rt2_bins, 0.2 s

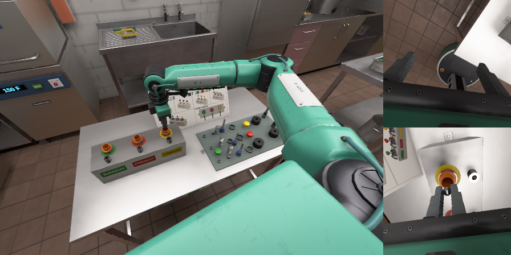R 573 -134 178, 1 0 -100, -100 8 -1, 14. L 449 393 276, 0 0 -100, 26 -97 0, 110. Base. Head -27 48. Camera 125 -34 650, 59 -30 -75, -46 -89 0

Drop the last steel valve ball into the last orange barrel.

0 128 128 117 128 132 128 231 128 128 128 128 128 128 0 128 128 128 128 128
